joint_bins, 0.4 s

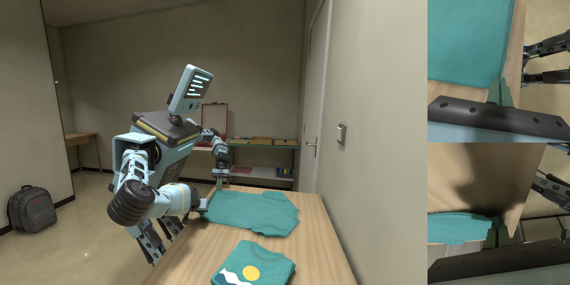R joints 111 59 -121 142 -127 29 -3, 287 -99 811, 3 67 -74, -100 -5 -8, 3. L joints 77 82 -84 141 80 -41 -41, 284 207 801, 3 -59 -80, -100 2 -5, 3. Torso joints 389. Base. Camera 630 -934 1346, -31 93 -20, 95 31 -2

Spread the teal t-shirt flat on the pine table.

128 127 125 128 123 127 132 1 127 128 127 128 126 129 129 0 128 128 128 128
